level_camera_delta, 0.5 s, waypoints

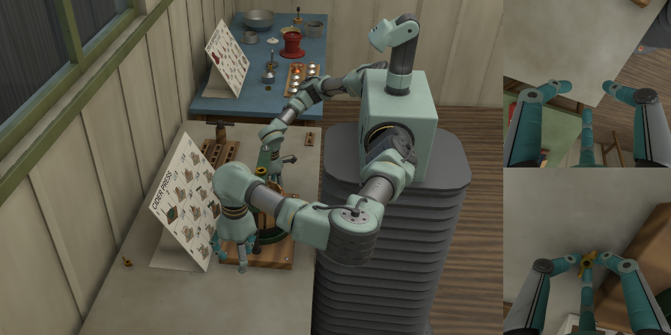R 47 1190 1469, 0 100 0, -27 0 -96, 18, tips 0 -19 147, 15 9 147, -13 7 148. L -55 880 820, 0 100 0, 69 0 72, 53, tips 0 35 147, 30 -18 146, -30 -17 147. Base. Camera 1926, -1 60 80, 100 2 0

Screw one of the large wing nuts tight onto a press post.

R500501500500500500482t500511495i487492493m511494494 L500500500500500500501t500500500i500500500m500500500 B500500500
